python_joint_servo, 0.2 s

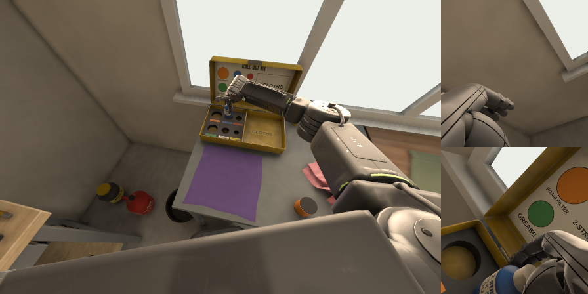R joints 71 25 -82 65 46 -56 50, 686 -135 88, 1 0 -100, 100 0 1, 34, tips 12 12 104, 20 59 105, 6 59 105, -9 36 47, -18 35 43. L joints 4 136 20 89 130 -73 14, 446 354 565, 0 0 -100, -100 0 0, 81, tips 13 10 103, 18 -89 104, 3 -90 105, -11 -90 102, -24 -88 86. Torso joints 736. Base. Head -9 56. Camera 124 -10 594, 55 -8 -83, -15 -99 0
right.servo_j([1.247, 0.433, -1.429, 1.141, 0.809, -0.984, 0.880])
right.gripper.move(0.034)
right.move_thumb(0.012, 0.012, 0.104)
right.move_index(0.020, 0.059, 0.105)
right.move_middle(0.006, 0.059, 0.105)
right.move_ring(-0.009, 0.036, 0.047)
right.move_little(-0.018, 0.035, 0.043)
left.servo_j([0.073, 2.382, 0.355, 1.546, 2.272, -1.274, 0.249])
left.gripper.move(0.081)
left.move_thumb(0.013, 0.010, 0.103)
left.move_index(0.018, -0.089, 0.104)
left.move_middle(0.003, -0.090, 0.105)
left.move_ring(-0.011, -0.090, 0.102)
left.move_little(-0.024, -0.088, 0.086)
torso.move(0.736)
base.move(0.000, 0.000, 0.000)
head.move(-0.149, 0.981)

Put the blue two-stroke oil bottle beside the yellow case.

right.servo_j([1.242, 0.432, -1.425, 1.125, 0.820, -0.970, 0.866])
right.gripper.move(0.020)
right.move_thumb(0.015, 0.036, 0.099)
right.move_index(0.019, 0.047, 0.102)
right.move_middle(0.006, 0.049, 0.101)
right.move_ring(-0.009, 0.036, 0.046)
right.move_little(-0.018, 0.034, 0.044)
